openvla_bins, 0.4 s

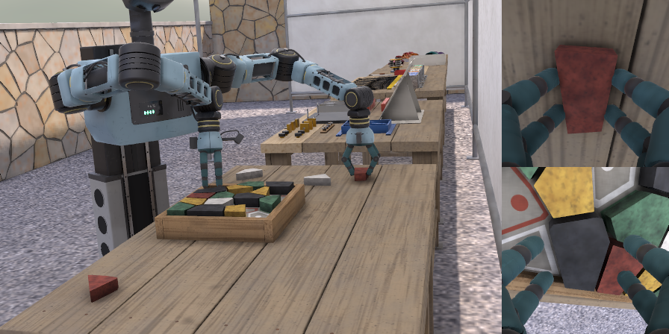R -103 41 1654, 6 100 -3, 7 -3 -100, 66, tips 19 -42 131, 19 40 131, -19 38 132, -19 -39 132. L 338 8 1917, 7 97 21, 97 -1 -25, 39, tips 19 28 131, 19 -27 131, -19 -25 131, -19 24 131. Base. Camera 464, -7 -98 -21

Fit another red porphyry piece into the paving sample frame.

117 122 98 136 181 128 179 128 128 128 128 128 128 128 128 128 128 128 128 108 82 98 126 126 130 55 128 128 128 128 128 128 128 128 128 128 128 128 128 128 128
